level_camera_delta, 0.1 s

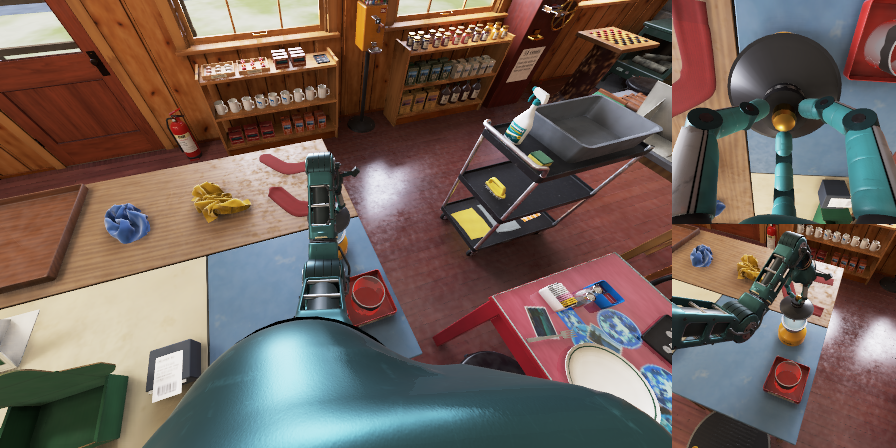R -25 628 523, 0 100 0, -15 0 -99, 34, tips 0 -25 153, 22 13 152, -21 12 152. Camera 1710, 0 81 58, 100 0 0

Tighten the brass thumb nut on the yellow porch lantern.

R499501500500500500501t500500500i500500500m500500500
